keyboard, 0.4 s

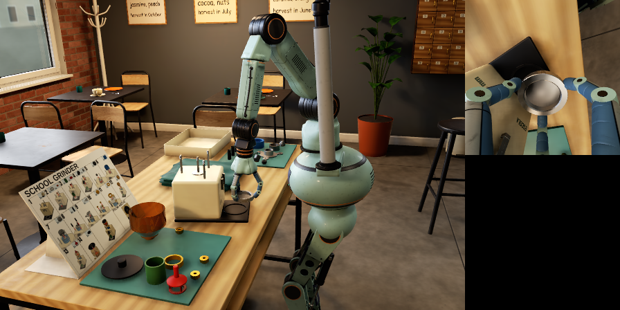R 18 657 1456, -6 100 0, 43 2 -90, 73, tips 0 -44 146, 38 22 146, -39 22 146. Base. Camera 738, -1 33 94, 100 3 0

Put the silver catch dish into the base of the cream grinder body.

> w6 x15
